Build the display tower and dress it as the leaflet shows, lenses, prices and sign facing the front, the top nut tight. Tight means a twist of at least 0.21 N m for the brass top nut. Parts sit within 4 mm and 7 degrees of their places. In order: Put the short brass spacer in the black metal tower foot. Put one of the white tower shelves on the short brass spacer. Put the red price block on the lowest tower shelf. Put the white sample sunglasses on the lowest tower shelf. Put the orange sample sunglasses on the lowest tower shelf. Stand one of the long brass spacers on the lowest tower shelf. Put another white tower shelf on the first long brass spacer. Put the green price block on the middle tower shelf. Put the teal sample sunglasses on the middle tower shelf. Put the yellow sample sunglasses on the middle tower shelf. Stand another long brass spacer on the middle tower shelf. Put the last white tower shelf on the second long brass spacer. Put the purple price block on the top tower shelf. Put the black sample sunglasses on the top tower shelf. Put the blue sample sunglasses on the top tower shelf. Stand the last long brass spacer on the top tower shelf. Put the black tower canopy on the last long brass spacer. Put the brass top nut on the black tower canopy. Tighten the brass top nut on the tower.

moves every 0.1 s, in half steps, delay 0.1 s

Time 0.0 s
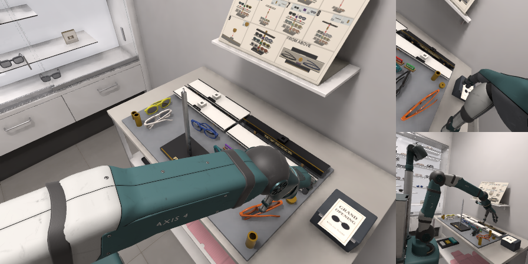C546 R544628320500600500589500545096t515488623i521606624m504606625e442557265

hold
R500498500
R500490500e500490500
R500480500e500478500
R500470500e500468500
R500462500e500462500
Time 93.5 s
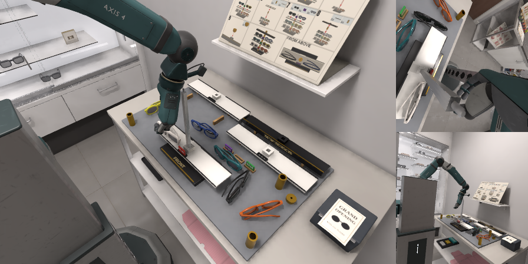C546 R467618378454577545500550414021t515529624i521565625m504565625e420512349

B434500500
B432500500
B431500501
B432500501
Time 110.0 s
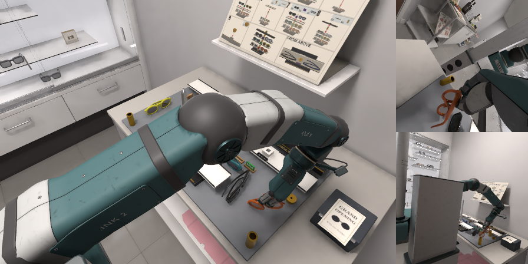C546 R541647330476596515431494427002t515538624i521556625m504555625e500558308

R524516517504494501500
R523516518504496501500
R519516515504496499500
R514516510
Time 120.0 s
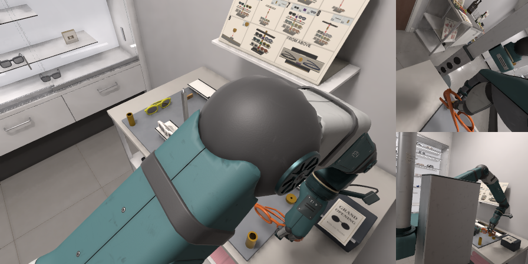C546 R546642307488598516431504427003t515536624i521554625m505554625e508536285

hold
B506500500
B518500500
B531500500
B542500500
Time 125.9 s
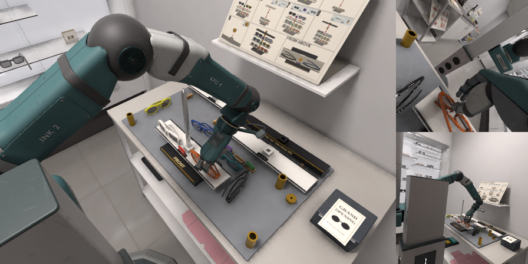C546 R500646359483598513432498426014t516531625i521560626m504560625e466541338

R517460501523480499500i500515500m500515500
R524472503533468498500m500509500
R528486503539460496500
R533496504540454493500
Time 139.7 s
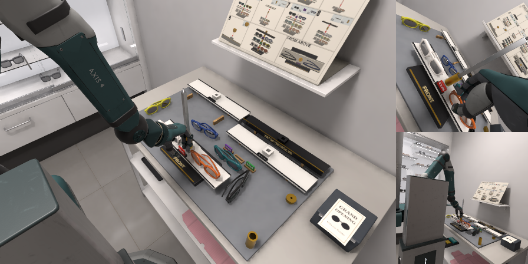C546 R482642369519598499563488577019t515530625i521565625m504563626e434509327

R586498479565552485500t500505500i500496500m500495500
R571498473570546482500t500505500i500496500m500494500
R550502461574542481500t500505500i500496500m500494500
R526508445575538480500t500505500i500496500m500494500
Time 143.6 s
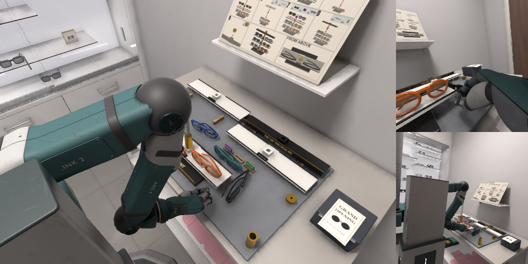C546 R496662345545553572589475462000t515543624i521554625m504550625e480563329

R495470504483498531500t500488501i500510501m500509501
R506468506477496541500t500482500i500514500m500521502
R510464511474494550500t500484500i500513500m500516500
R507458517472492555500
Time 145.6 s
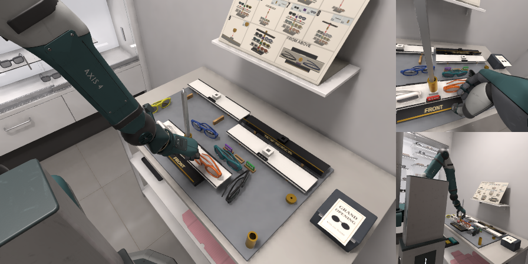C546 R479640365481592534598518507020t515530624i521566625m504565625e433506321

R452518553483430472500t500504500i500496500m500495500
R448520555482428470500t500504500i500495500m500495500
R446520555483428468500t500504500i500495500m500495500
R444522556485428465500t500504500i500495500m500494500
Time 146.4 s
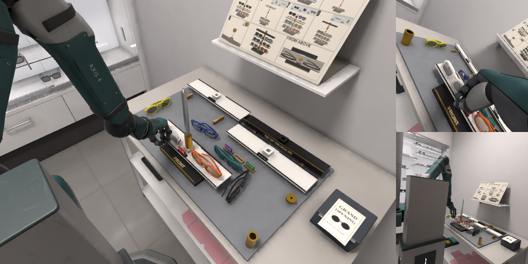C546 R460649386514599501545493589000t515540625i521554626m504551626e431513338

R441528553492432456500t501507498i499495499m500498499
R443532552492432454500t501513495i499491496m500496497
R446536553492436454500t502519492i499487495m501494497
R453536551495444458500t501511496i499492497m500497498
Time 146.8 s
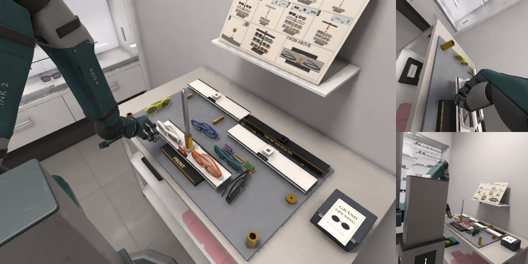C546 R450655397544589509493494600000t515543624i521552625m504549624e428520350

R462534546497454463500t501502499i500498499m500500501
R474526536498466473500t500500499i500499499
R483516526499480484500t500501499
R492508515501490491500m500499499
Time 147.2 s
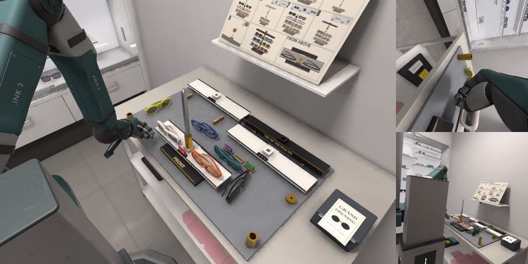C546 R445661406560577522463503593000t515542623i522552625m504549625e424529361

R496504508501496496500
hold
hold
R497500499500500500500
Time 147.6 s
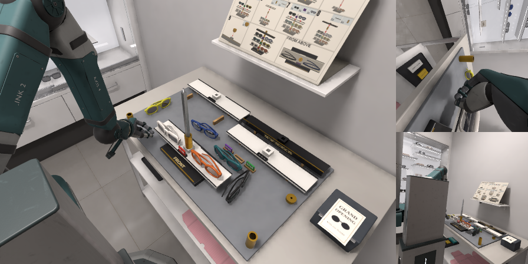C546 R444662408562575524460504591000t515542623i522552625m504549625e424530363

hold
R500500500t501503500
Ri499498500
R502502499
R503506501
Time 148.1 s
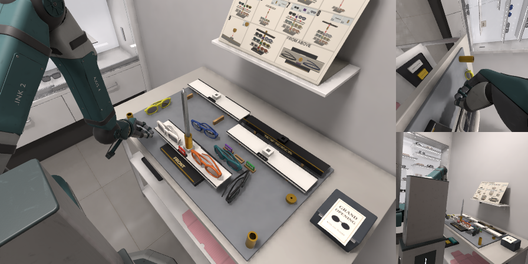C546 R444662408561575524460504591000t515542624i521553625m504549625e424531363

R506506504
R508504506500502500500i500497499
R508500506
R506498506
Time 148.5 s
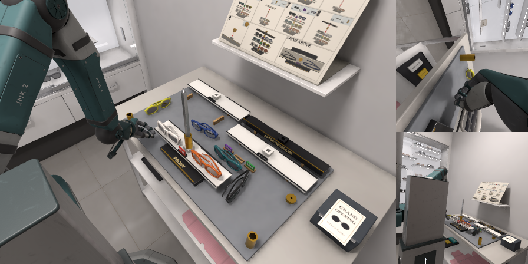C546 R445663409562575524460504592000t515542624i521553626m504549625e424532364

R504498505
R504500505
R503500503
hold
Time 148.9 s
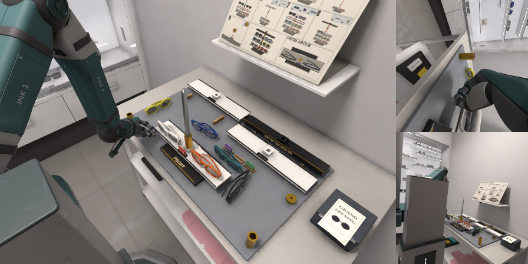C546 R446663410562575523461504592000t515542624i521552626m504549625e425532364

R499500498
R494500496
R491500490
R486500488500498500500
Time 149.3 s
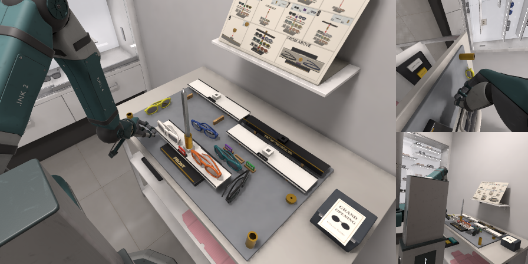C546 R446663409562575524461504592000t515542624i521552626m504549625e425532364

R486498488
R491494492
R497494497500500500500
hold
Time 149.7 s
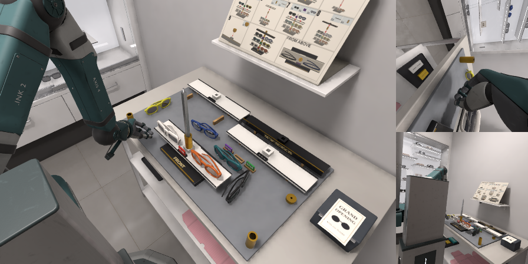C546 R443662407561575524459504591000t515542624i521552626m504549625e424531363

hold
R506486487499504503500m501500500
R516470472496512508500t500498500i500502500m500505501
R533454454494522514500t500489501i500512501m500513502
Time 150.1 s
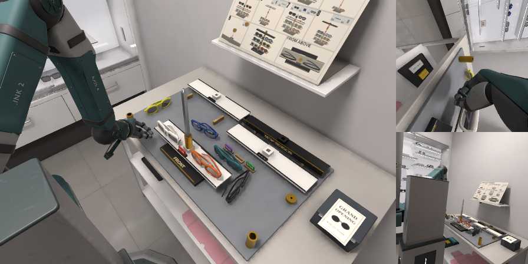C546 R444660405561576522462504592000t515542624i521552626m504550625e424529362

R551444442491532518500t500483500i501515500m500517500
R566440432488540523500t500485500i500514499
R577440425489548525500m500509499
R581442419492552526500t500496500i499503500
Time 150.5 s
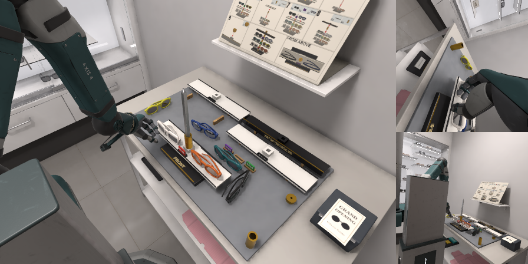C546 R455648392552586503485505599025t515527624i522567625m504566625e425516347

R582444415493554525500
R586444415500556521500
R591446422507556517500
R592452439515552508500
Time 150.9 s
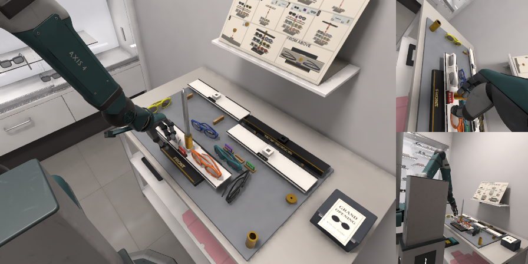C546 R470637374533593485524507597029t515525624i521569625m504569625e425505327

R590458459517544501500
R572470475515530500500
R548482487510520497500
R527490491506510498500
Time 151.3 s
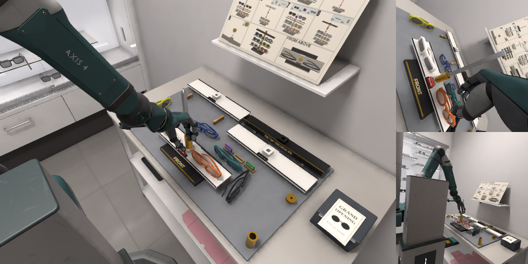C546 R485629367527595488550497587029t515525624i521569625m504569625e425503318

R513496496
R506498498
hold
R501500497
hold
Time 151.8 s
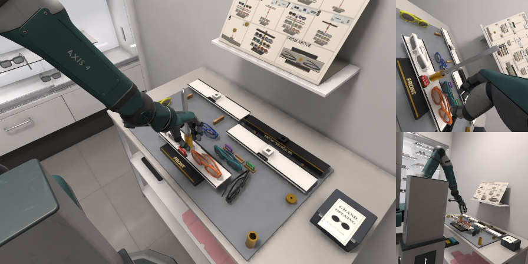C546 R488628366527595488552496585029t515525624i521569625m504569625e425503317

R504502501t500494500i500506500m500505500
R519508507501502497500t500483500i500517500m500516500
R537516511
R564528522501504496500m500511500
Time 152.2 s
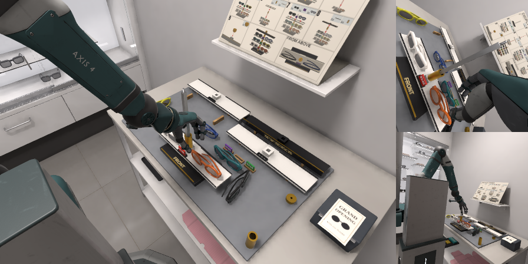C546 R491629367528595489553495585049t515515625i521579626m504579625e427504318

R586538527501506496500
R603544532502506493500
R610546534502504493500
R610546534501504491500
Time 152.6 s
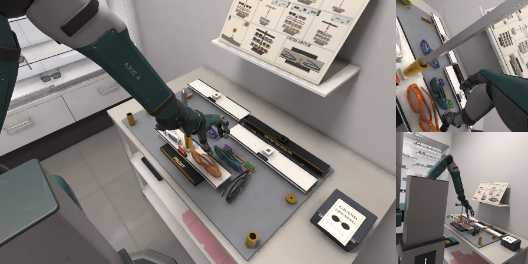C546 R510638373531594488556492583063t515508624i521586625m504586625e441512326

R612548533501504491500
R612548535501504491500
R610548536501502491500
R601544533502502493500
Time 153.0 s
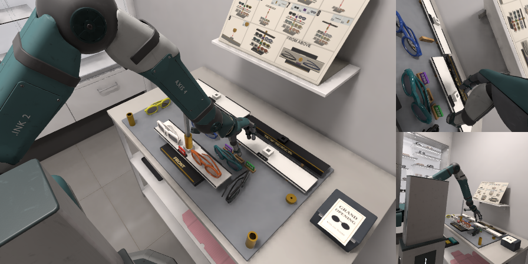C546 R534648380535593487558490581063t515508624i521586625m504586625e457527334

R589538528502502493500
R564526522
R540516514501500496500
R521506506
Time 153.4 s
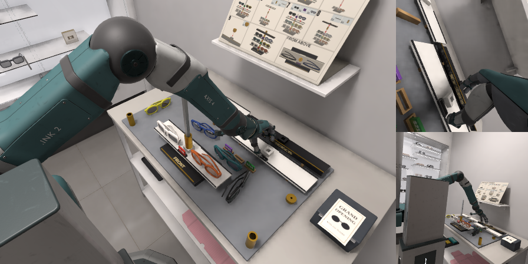C546 R551655385537592487558488580063t515508624i521586625m504586625e467542337

R509502503
hold
hold
hold
R500508500
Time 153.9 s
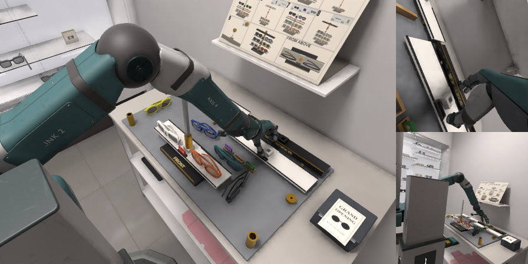C546 R553656386538591487558487580063t515508624i521586625m504586625e468545338

R500518500501500497500
R500526500
R497530499
R497530499
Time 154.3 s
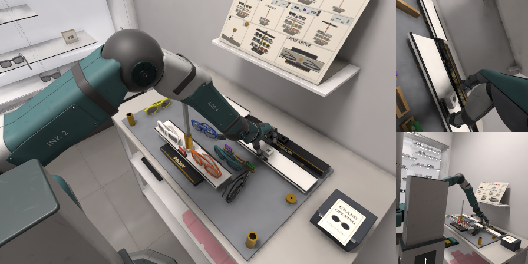C546 R553660386539591488558486580063t515508624i521586625m504586625e469547338

R500526500
R500520500
R500512500
hold
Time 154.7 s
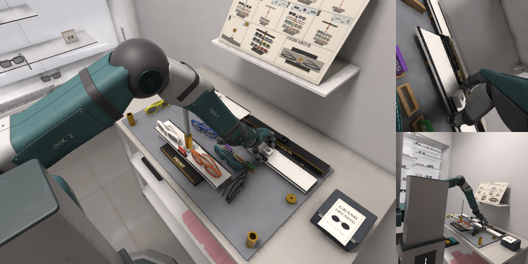C546 R553666386539591488558486580063t515508624i521586625m504586625e471551339

hold
Rt500506500i500495500m500495500
hold
Rm500495500
Rt500499500i500495500m500495500
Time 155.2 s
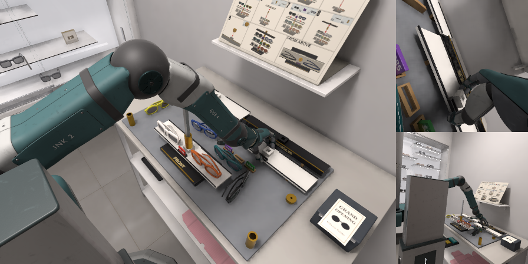C546 R553666386540591488558486580056t515511624i521582626m504583625e471552339

Rt500499500i500495500m500495500
Ri500501500m500495500
Ri500502500m500495500
Rm500498500
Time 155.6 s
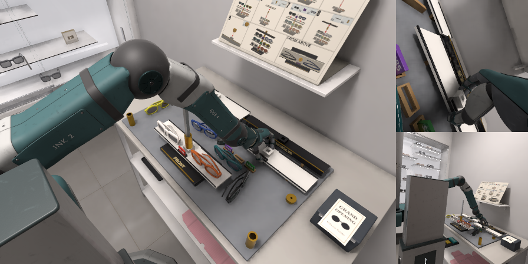C546 R553666386540591488558486580053t515510624i521580626m504577625e471552339

Rt501508499i500494499
Rt501516499i500488499m500496499
Rt501522497i500486498m500494498
Rt501520497m500493498
Rt501521497i500486498m500492498
hold
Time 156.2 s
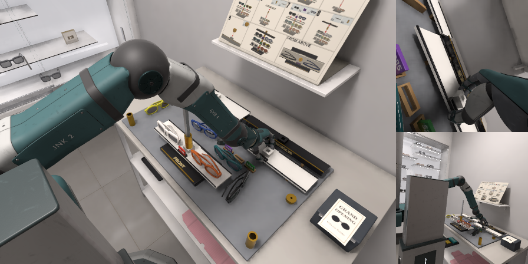C546 R553666386539591488558486580049t515513624i521578625m504576625e471552339

hold
R499482503i499486498
R498462501
R495442497
R487430494
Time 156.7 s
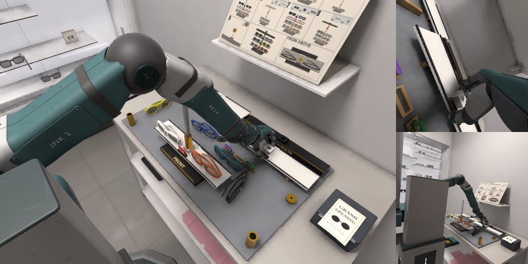C546 R553661386539591488558486580049t515513624i521578625m504575625e470549339

R480416490
R470408485
R464404478
R461406477
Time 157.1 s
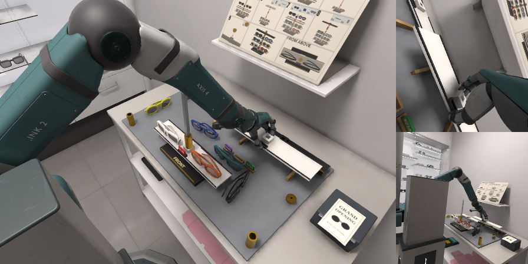C546 R548643383540591488558485580049t515513624i521578625m504575625e463535335

R460408475
R458408474499500503500
R456410474
R456410474
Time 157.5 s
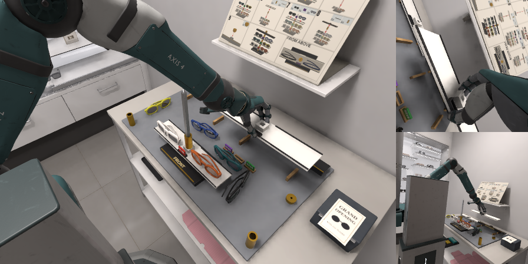C546 R539623378539591488558486580049t515513624i521578625m504575625e451519328

R455410472
R453410471
R450412470
R448414470
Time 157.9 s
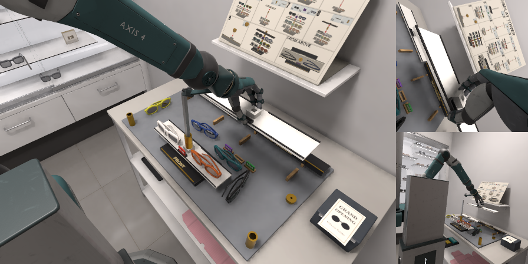C546 R528604373539591488558486581049t515513624i521578625m504575625e435507319

R443422468
R436430466
R427448463500498500500
R425468463
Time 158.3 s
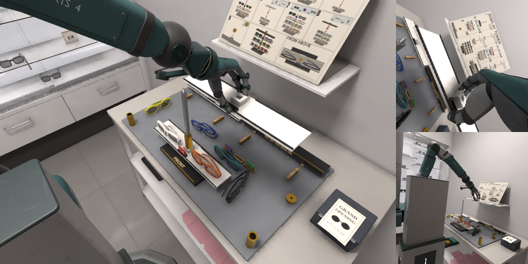C546 R515588366539591488557485581049t515513624i521578625m504575625e417500308

R438486472498498501500t500521497
R458494482
R480500492
R493500498
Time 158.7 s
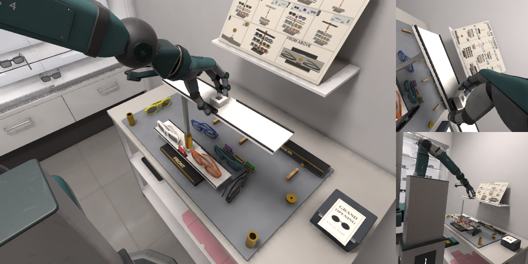C546 R504585360540591489556486582049t514513624i521577625m504575625e404498300

hold
R500498500500500500500
B501500500
B509500500
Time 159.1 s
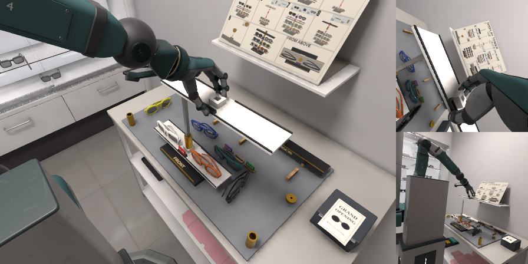C546 R503585360539591489556486582049t514512624i521577625m504575625e403498300

B522500500
B537500500
B549500500
B556500501
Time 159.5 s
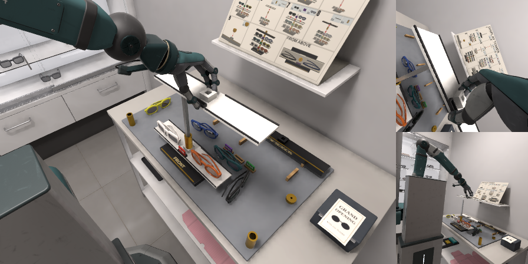C546 R496585369539591489556486582049t514512624i521577625m504575625e398498307

B555500501
B550500500
B541500500
B527500500
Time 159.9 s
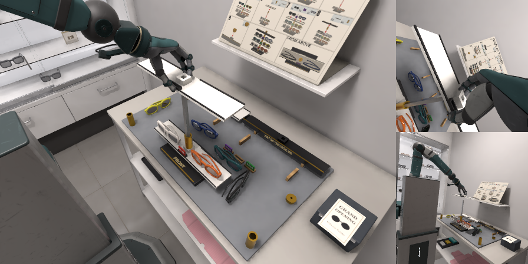C546 R481585387539591488556486582049t514512624i521577625m504575625e382498324

B512500500
hold
hold
hold
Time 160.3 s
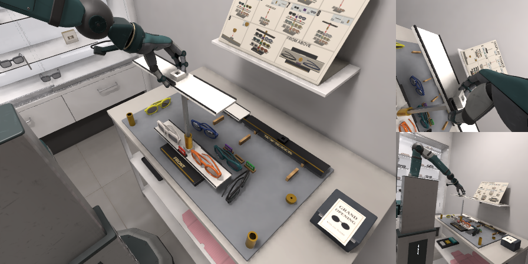C546 R478585390539591489556486582049t514512624i521577625m504575625e378498330

hold
hold
hold
R507498496500502500500
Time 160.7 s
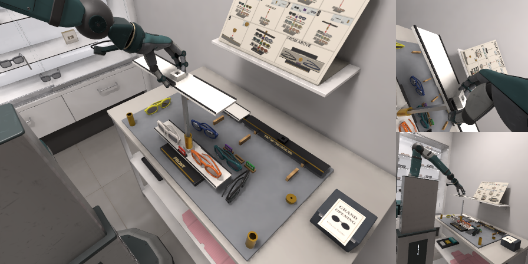C546 R478585390539591489556486582049t514512624i521577625m504575625e378498330

R514498491501504502500
R515498489499504503500t502522497
R512498492
R509496495500502500500
